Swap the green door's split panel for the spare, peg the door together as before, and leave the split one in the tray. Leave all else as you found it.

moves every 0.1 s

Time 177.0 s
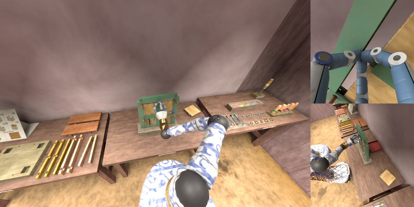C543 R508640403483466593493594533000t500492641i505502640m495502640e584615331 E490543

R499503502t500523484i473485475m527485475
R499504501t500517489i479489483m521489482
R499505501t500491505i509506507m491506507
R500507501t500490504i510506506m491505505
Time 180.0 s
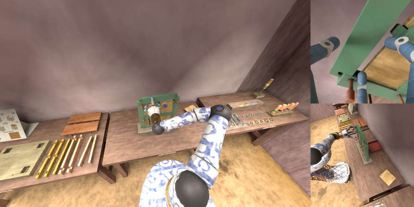C543 R494635397482508598505600493079t500452646i541524647m459524647e579596332 E490543

hold
hold
R500500502498500500500
R500500506494500501500
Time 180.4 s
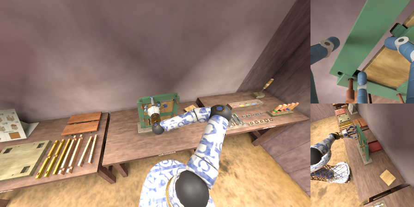C543 R493635397482509598505600492079t500452646i541524647m459524647e579596331 E490543

R499499509494500501500
R498499511
R498500512499500500500t500506500i495496499m505497500
R498501512t500512500i490494499m510494500
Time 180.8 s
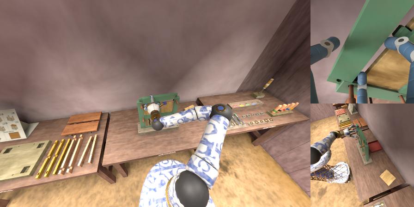C543 R493635401482514597504599486077t500453646i540524647m460523647e579594331 E490543

R497501508501500500500t500512500i490494500m510494500
R495501503504500501500t500512500i490494500m511494500
R493501500505500501500t500503499i497498499m504498499
R493501500505500501500t500510497i490493496m511493496
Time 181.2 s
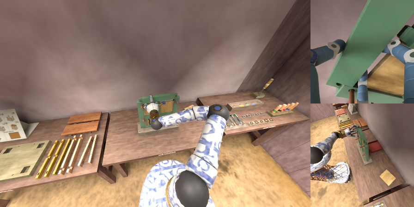C543 R491635403482510598503599490056t500462647i530518647m471519647e576597333 E490543

R494501499504499501500t500517494i482489492m517488492
R497500499503499500500t500519494i481487492m517487492
Rt500523493i483486492m516485492
Ri489485495m512484494
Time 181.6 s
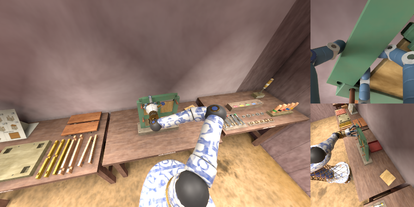C543 R490635403482506598502600494045t500463646i520518644m480518644e575599334 E490543

R498500500500500500500t500522493i492484495m509484494
Ri494483495m508483494
hold
R499499499i494482494m506482494
R499496499501500501500
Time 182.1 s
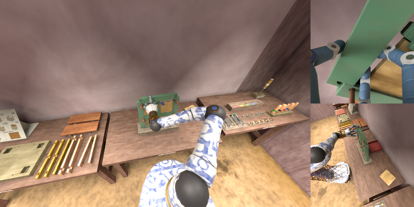C543 R490635403482506598502600494044t500463646i519518644m481518644e575599335 E490543

R498494500503500502500i495482495m505482495
R498491501504500503500
R499490500504500503500i496481495m504481495
R499489500
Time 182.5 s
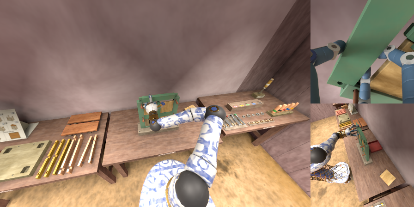C543 R490633404482502598498600498044t500463646i519519644m481519644e575600335 E490543

R499488499i497480495
R499486498500499499500i489486493m512486493
R500485498499499497500
R501491499499500497500
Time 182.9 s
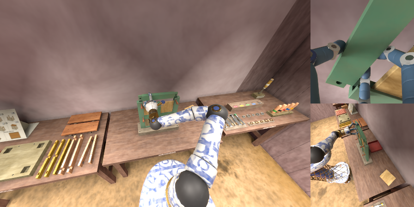C543 R489629403481502598499600498043t500463646i517519644m482518644e576597333 E490543

hold
Ri494483494m508487494
R500500500
R500500500499500499500
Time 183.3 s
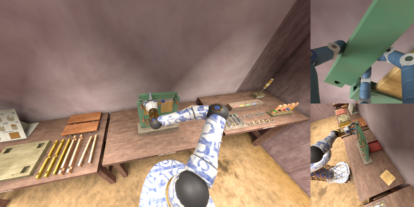C543 R490628403482503598500600497042t500463646i515520643m484518644e576596333 E490543

R500497500495500498500i495482494m507486494
R501494500490500497500
R501492500485500496500
R500491501483500495500
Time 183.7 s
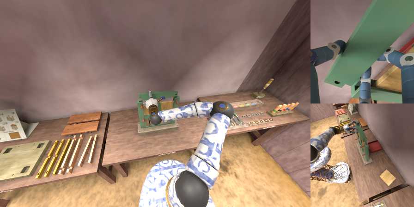C543 R490626404482520596504598481041t500463646i516520643m484518644e577589330 E490543

R500492498485500496500i496481494
R502493493489500498500
R506496481494500499500
R510500469497501500500i496480494
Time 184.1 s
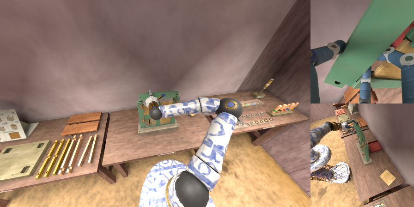C543 R491625398483533593507594467041t500463646i516519644m484518643e578580324 E490543

R518506467495503500500
R525514472492505499500
R531522478488508497500i496479494m506486495
R535527483485509495500
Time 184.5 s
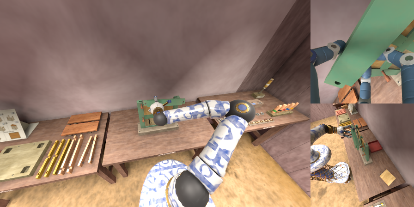C543 R502632387491546588505589454041t500463646i516519644m484518643e583577318 E490543

R536530486484510495500
R537530486484510495500
R537531486483509495500i497479494m504486496e511501489
R538532486483508495500
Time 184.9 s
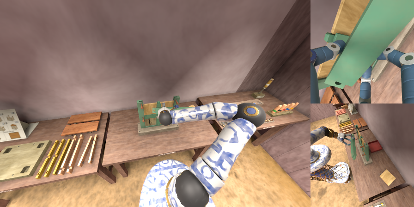C543 R519646380506566575503575434041t500463646i517518644m485518643e588576312 E490543

R538534487484506496500
R537535487484505497500
R537536487484504497500e516511490
R535537488485502498500m502486496
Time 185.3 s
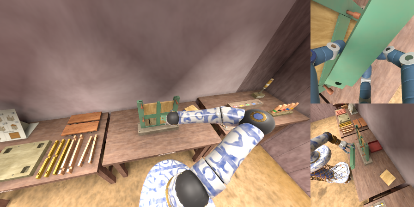C543 R535662375513581557501558418041t500462646i517518644m485517643e594579307 E490543

R535538489486500499500
R535538489486498500500
R534539490487497501500e517517486
R534540490487496502500i497479494m501486497e515520488
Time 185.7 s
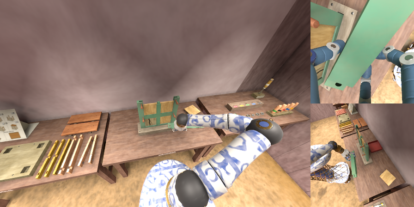C543 R550680370510591541504540409041t500462646i517517644m485517643e601586302 E490543

R534541491487496502500e514520490
R534540491488495502500m499486498e511520492
R533541491488495502500e509520495
R533541491488495502500i490488493m506488495e508522497
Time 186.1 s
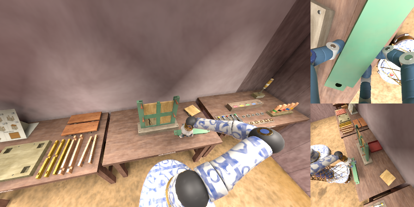C543 R564698366504597524509523403041t500461647i518517644m486517643e606595298 E490543

R533540491487495501500e507524500
R533540491488495501500
R532539492489495502500
R528537493490496501500i493487495m506486495
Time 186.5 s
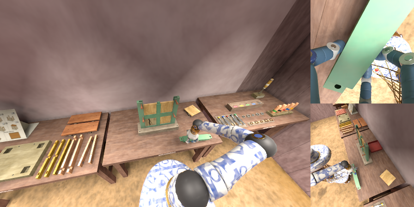C543 R578716362500600506516506401040t500462646i516517643m486518642e609606298 E490543

R520530495493497500500
R510523498496498500500e500519504
R505519499
R502519499
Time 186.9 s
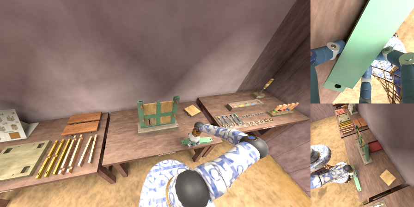C543 R582726361499600500518501402040t500462646i515517643m486518643e609615300 E490543

R500519500
R499517500500500500500t500517495i495490497m506493496
R500511500t500506499i499497500m501497499
Rt500499500i501500501m499501501
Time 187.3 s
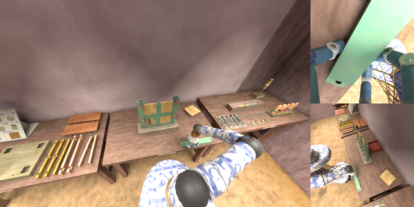C543 R582732361499600500518500402039t500461647i514518642m487517642e608619302 E490543

Rt500499500i503500501m497501501
Rt500499500i504501501m497502501
Rt500498499i504501500m496502500
Rt500494500i509503501m492503501
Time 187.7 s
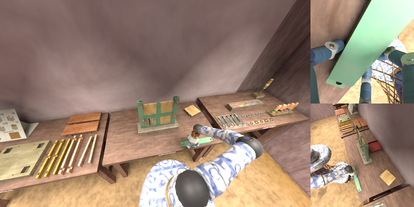C543 R582732361499600500518501402045t500459646i517519643m484519643e608619302 E490543

Rt500487500i519506503m481506503
Ri521505503m478506503
Rt500491500i517504502m482504502
Rt500499500i510501501m489502501
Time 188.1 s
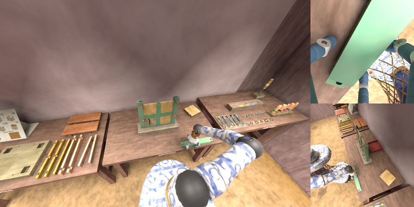C543 R582732361499600500518501402079t500447647i538524646m463524646e608619302 E490543

Rt500502500i506501501m494500501
Rt500505500i505500501
hold
Ri504501501
hold
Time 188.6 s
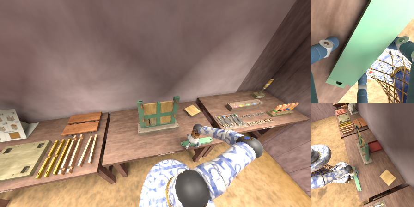C543 R582732361499600500518500402081t500451647i542524647m458524647e608619302 E490543

hold
R500498498
R501495497
R501484498i500500499
R498472500i498500499e503481492
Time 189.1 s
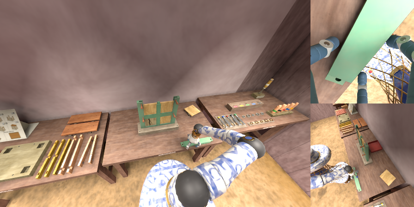C543 R582729360499600501518501402082t500451647i544525647m458524647e609616301 E490543

R488463503e500478497
R476460506501500500500e497474501
R468461508502500500500e493474507
R463463510502500501500t500503500i498498500m502499500e491478510
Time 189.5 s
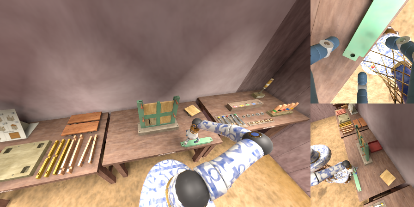C543 R574713362500600503518503402081t500451647i542525646m458524647e608605301 E490543

R462464510501500501500t500508500i493496500m507496500e490480512
R462465510501500501500t500512500i490494500m510494500e488480513
R462464510502500501500t500512500i490494500m510494500e487480513
R461464510502500501500t500512500i490494500m511494500e486481513
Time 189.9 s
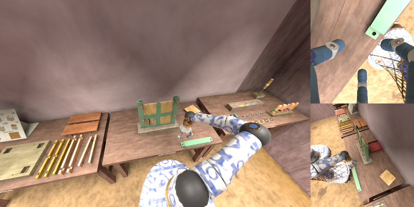C543 R557697366499600505518506402061t500462647i534520646m467519647e603596306 E490543

R461464510502500501500t500512500i490494500m511494500e485483514
R462465511502500501500t500505500i490494500m506496500
R462464511502500500500t500505500i496498500m505497500
R462464511502500500500t500503500i496498500m503498500
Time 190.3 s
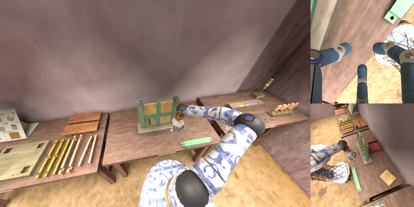C543 R541682371498600509518509402040t500472647i524514647m476514647e595588312 E490543

R461464511502500501500t500508498i493496497m510494496
R462465510502500501500t500501500i498499500m502499500e480487513
R462465510502500501500e480488513
R462464511502500501500e477487513
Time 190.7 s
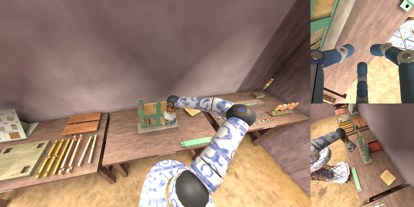C543 R524666375498599512518512402031t500476646i521512646m480511646e586581318 E490543

R462464511502500501500e475486513
R462465510502500501500e474487512
R462464510503500500500e473487512
R462465511e471489512
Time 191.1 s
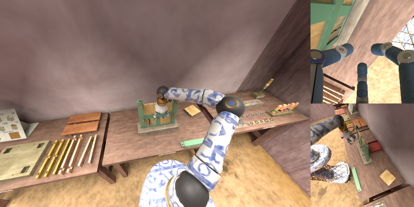C543 R507651380497599515518515403034t500475647i521512646m479512647e575575323 E490543

R463467516
R466472523499500500500
R473482535495500499500
R481492544491500499500
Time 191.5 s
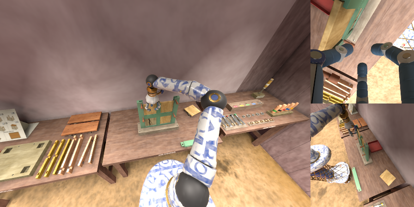C543 R493639389498599512518512402034t500475647i521512646m479512647e559575332 E490543

R488499542490500499500
R493502532493500498500
R497502517497500499500
R500501506
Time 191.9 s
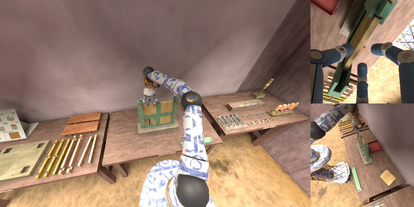C543 R489639402499600500518500402034t500475647i521512646m479512647e543583340 E490543

hold
hold
R500512500500500499500
R499524499
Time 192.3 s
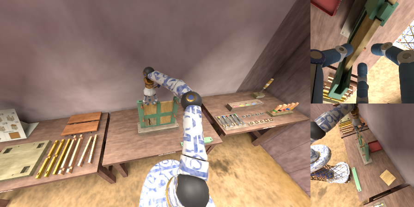C543 R490641403499600501518501402034t500475647i521512646m479512647e543584341 E490543

R499529499500500499500
R500527500
R500523501
R500517501
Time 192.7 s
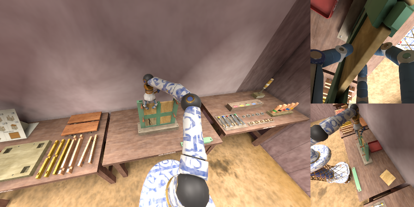C543 R489652403500600500518500402034t500475647i521512646m479512647e544588342 E490543

R500509501
hold
hold
Rt500503500i498499500m503498500
Rt500508500i493496500m508495500
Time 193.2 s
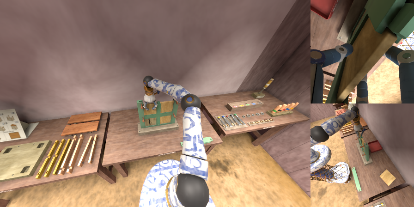C543 R489654403500600501518500402033t500475647i521512646m479512647e545589343 E490543

Rt500512500i490494500m510494500
Rt500510500i491495500m505497499
Rt500505500i495497500m505497499
Rt500508496i492495495m510493494
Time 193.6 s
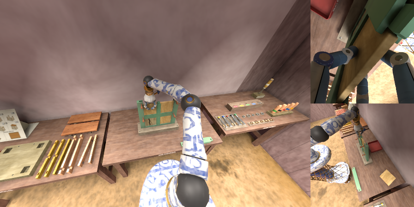C543 R489654403500600501518501402016t500484648i513509647m486509647e545589343 E490543

Rt500521487i476485482m527483481
Rt500531478i467479469m534478468
Rt500528481i476481479m525481478
Rt500527482i479482481m522481480
Rt500526483i477483479m521481481
Rm520480481
hold
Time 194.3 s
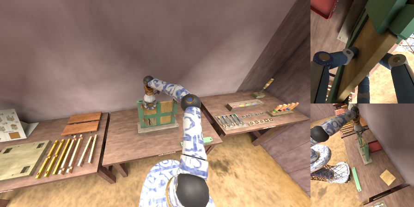C543 R489655403500600501518501402005t500486646i505507643m495507644e545589343 E490543

R500497500e502502500
R500485500i477483480m519479482
R500472499
R500464499
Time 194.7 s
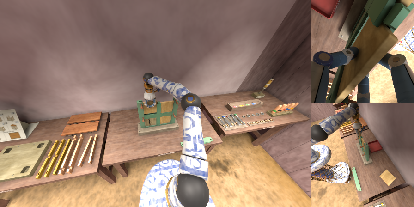C543 R490647403500600501518501402005t500486646i505507643m495506644e544588342 E490543

R500461499
R499460500t501526483i479484480m518479482
R500460500t501526483i479484481m517478483
R500461499
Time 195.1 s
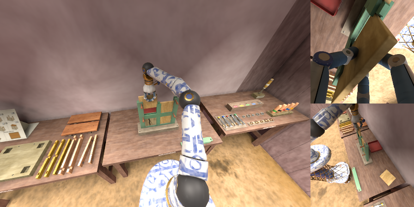C543 R489630403500600501518501402005t500485646i505507643m494506644e541581340 E490543

R500462499501501500500
R501466500t501526484m516478484
R504471501t501526483i480484482
R513483503t501526483m515478484
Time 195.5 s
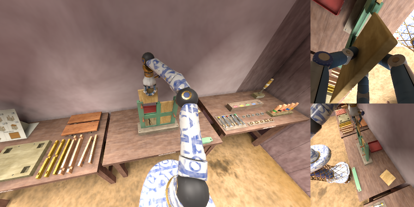C543 R491617403500600502517502402005t500485646i504506643m494506644e536576338 E490543

R521494502t501526483
R522499496t501527483
R518499486t501527483m515478484
R514499469t501528482e538488485
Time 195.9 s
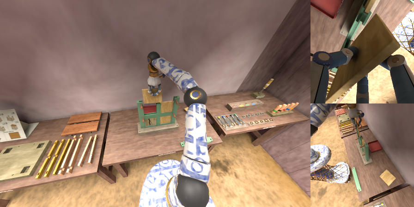C543 R499616399500600502517502402005t500485646i503506642m493505644e544574335 E490543

R511502455t502528483m515478485
R507511451499500500500t502528482
R501523455t502527482i482484483m514479485
R495537469t502527483i484484484m515479485
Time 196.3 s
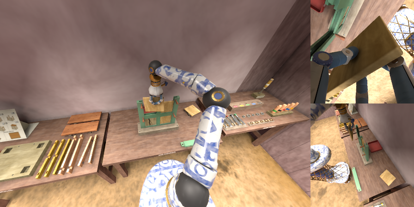C543 R501623380501600502517502402005t500485646i501507642m491504645e560568326 E490543

R490547481t502527483i486484486m515480486
R487552489t501527484i488484487m515481487e505516511
R486553491t501526484m515482487e502519514
R486553490t501526484i490484488m514482487e499519514
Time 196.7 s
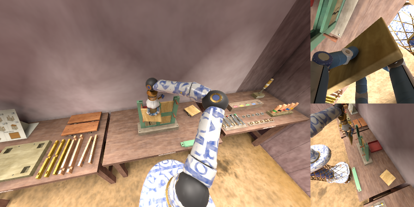C543 R496646375501600501517501401006t500484647i500506641m490503645e563574329 E490543

R487552490t501526484i490484489m513483488e497519513
R487551491t501525484i491484489e495520514
R487551491t501525485m512483489
R487551491t501525485i492484490
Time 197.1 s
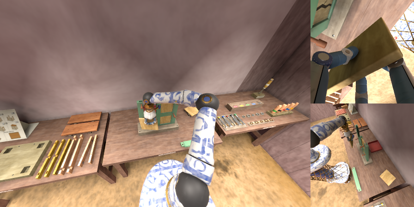C543 R490669372501600501517501401006t500484647i500506641m490503645e560582336 E490543

R487552491
R487551491e489526514
R488551491t501526485i493483490m512484490e488529514
R490552493e487530513
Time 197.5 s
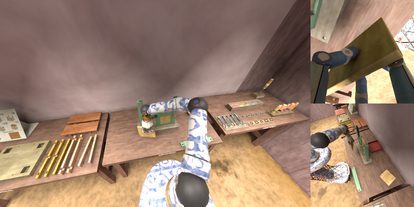C543 R484691368501600501517500401006t500484647i500506641m490503645e555593342 E490543

R492551495
R495543497t501525484i494482490m511485490
R498532498t501525485m511486491
R500517499t501525485i495482491
